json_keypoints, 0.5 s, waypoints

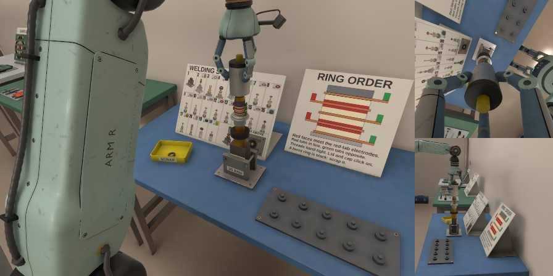R 483 51 350, 0 -1 -100, -99 12 0, 47, tips 0 -32 146, 27 16 146, -27 16 146. Base. Camera -42 -220 559, 66 50 -57, 55 -83 -8
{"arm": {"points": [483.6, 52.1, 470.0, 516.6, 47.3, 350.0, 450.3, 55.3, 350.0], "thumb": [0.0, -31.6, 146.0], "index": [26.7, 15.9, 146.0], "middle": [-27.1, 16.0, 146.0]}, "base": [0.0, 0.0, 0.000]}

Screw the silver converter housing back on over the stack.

{"arm": {"points": [482.1, 52.1, 455.7, 507.6, 48.3, 335.7, 456.1, 54.4, 335.8], "thumb": [0.0, -1.1, 131.5], "index": [-8.8, -6.2, 123.4], "middle": [8.9, -7.1, 122.5]}, "base": [-0.1, -0.2, 0.000]}
